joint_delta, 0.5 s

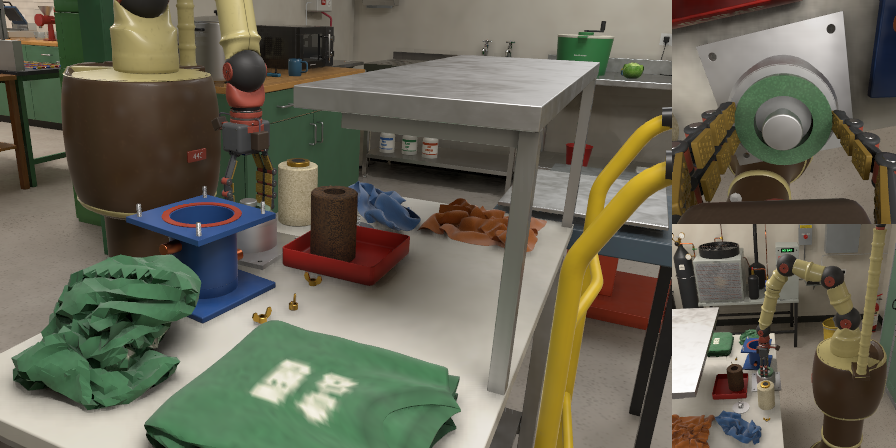R joints 15 24 45 96 1 16 -15, 484 -121 93, -1 0 -100, -1 -100 0, 92. Torso joints 363. Camera 1329 -1020 483, -54 78 -33, 82 57 3

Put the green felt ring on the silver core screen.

R467406474563494556538491
